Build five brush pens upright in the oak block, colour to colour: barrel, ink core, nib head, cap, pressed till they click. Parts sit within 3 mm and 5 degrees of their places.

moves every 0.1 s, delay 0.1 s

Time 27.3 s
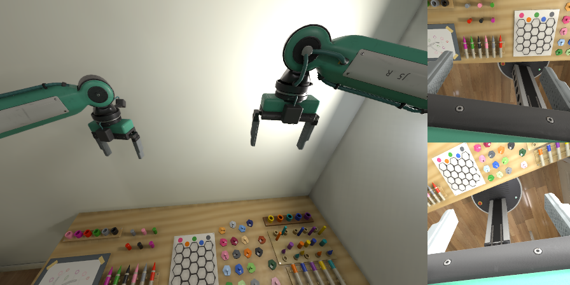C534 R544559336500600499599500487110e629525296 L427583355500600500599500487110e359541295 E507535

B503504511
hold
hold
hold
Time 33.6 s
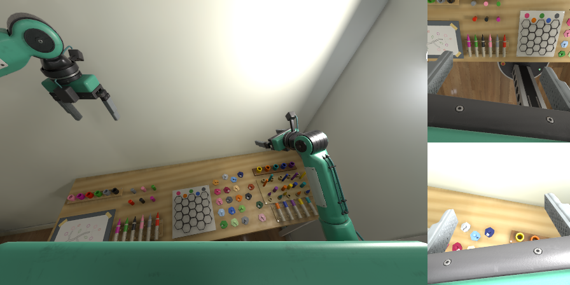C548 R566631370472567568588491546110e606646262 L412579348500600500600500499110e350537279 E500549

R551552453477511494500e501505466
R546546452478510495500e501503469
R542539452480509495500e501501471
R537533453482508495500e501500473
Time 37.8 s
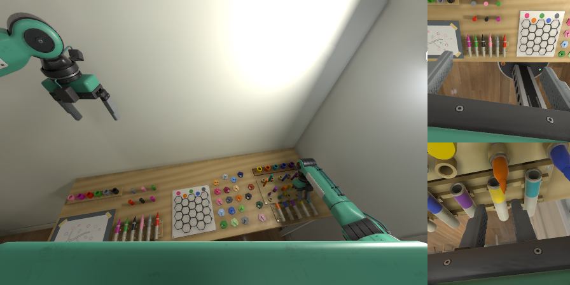C548 R628715331509585449599500517031e619635272 L412579348500600500600500499110e350537279 E500549

R500510500500500501500
R499514500
R500515500
R500511500501500500500
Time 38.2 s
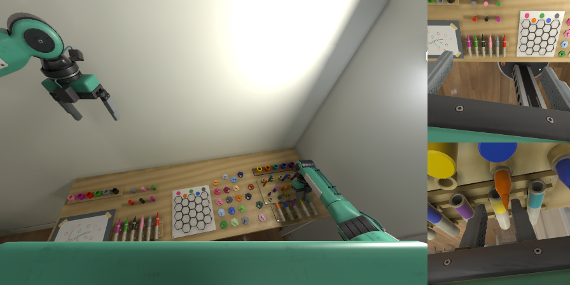C548 R628721332508585448599501517031e616635275 L412579348500600500600500499110e350537279 E500549

R500506500
R500502499
hold
R500499499500500500483
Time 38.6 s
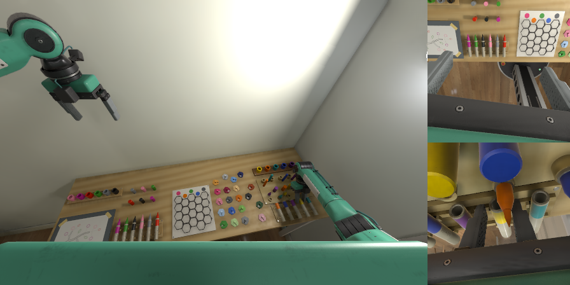C548 R628723332508586449599500517031e615636276 L412579348500600500600500499110e350537279 E500549

hold
hold
hold
R501498499
R501492499501500500494
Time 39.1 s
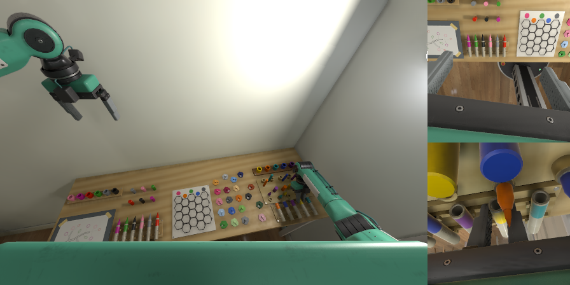C548 R628723332508586449599501517018e615636276 L412579348500600500600500499110e350537279 E500549

R500485499503500500500
R499475501508500502500
R499466502513500503500
R500461503516500503500
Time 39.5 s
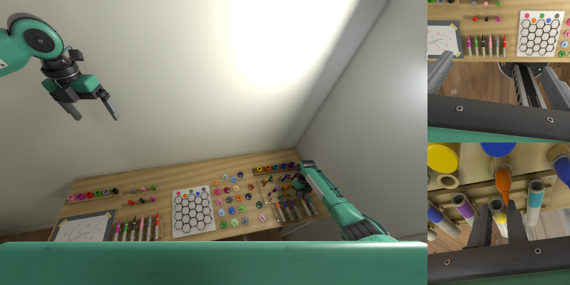C548 R628717332508589454599500517018e620635269 L412579348500600499600500499110e350537279 E500549

R497460505518500503500
R492462510518501504500
R487467515518501504500
R481474520518500503500
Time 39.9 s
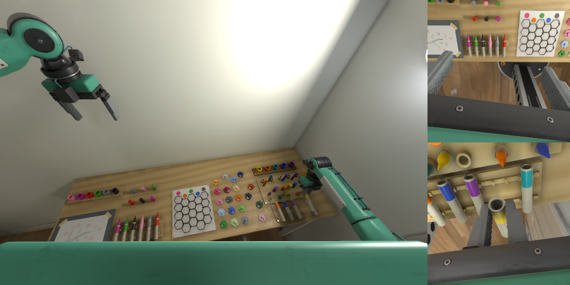C548 R626700336503598479599500517018e629633255 L412578348500600500600500499110e349537279 E500549

R476480525518500503500
R470485529518500503500
R466488532518500503500
R464489533519500504500
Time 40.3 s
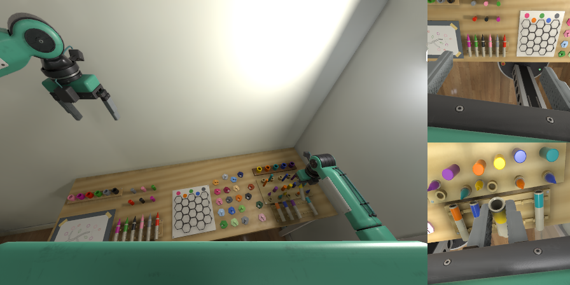C548 R616691346499600505599500516018e627634250 L412579348500600500600500499110e350537279 E500549

R466489534519500504500
R467489532518500503500
R470490528517500503500
R480492518511500502500
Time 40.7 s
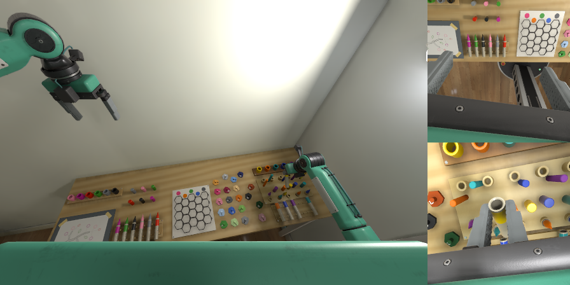C548 R601686361494595532599500516018e620640251 L412579348500600500600500499110e350537279 E500549

R491496508
R497499502501500500500
hold
hold
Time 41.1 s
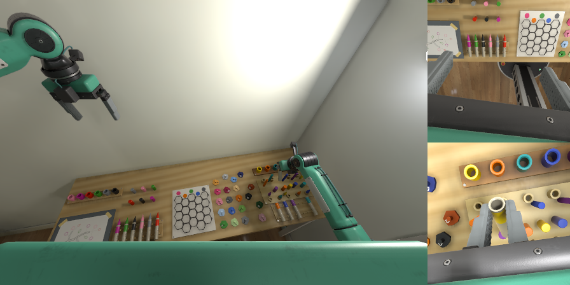C548 R595684367493591541599500516018e617642252 L412579348500600500600500499110e350537279 E500549

R501499499
R501497499
R501490499502500500500
R500481500504500501500
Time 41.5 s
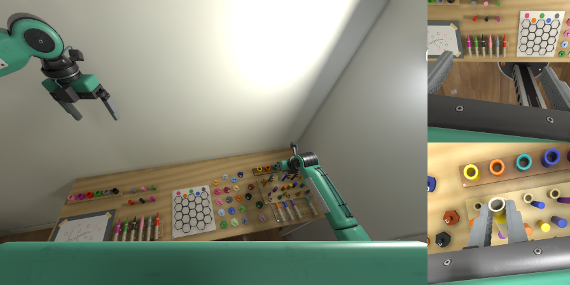C548 R596684366493591541599500516018e617642252 L412579348500600500600500499110e350537279 E500549

R497476502506500502500
R494478506510500502500
R487495513514500502500
R481514518517500503500
